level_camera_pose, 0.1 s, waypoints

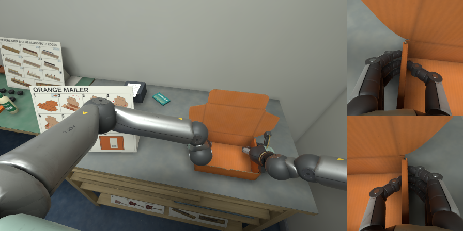R 347 650 405, 10 70 71, 99 0 -14, 4, tips 0 -9 143, 23 13 147, 0 12 146, -23 12 146. L 117 652 447, 13 71 69, 99 -3 -15, 7, tips 0 10 141, 23 -15 146, 0 -15 146, -23 -16 146. Base. Camera 685, 0 73 68, 100 0 0
R587663351510570571599500486004t500500500i500500500m500500500r500500500 L529663362513571569599497485007t500500500i500500500m500500500r500500500 B500500500

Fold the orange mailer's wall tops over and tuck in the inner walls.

R587663352510570571599500486000t500520489i500485494m500489496r500490496 L529664362512571569599497486000t500493497i500506498m500508498r500509497
